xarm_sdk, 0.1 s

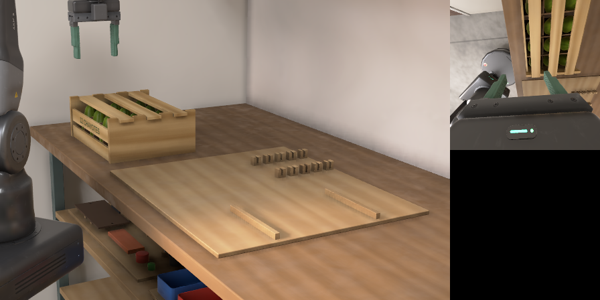R 476 33 252, 0 0 -100, 80 -61 0, 80. Camera -1004 -939 505, 88 38 -27, 40 -92 1
arm.set_servo_cartesian([476.3, 33.3, 251.8, 179.9, 0.2, 52.7])
arm.set_gripper_position(617)

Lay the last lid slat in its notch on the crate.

finish()
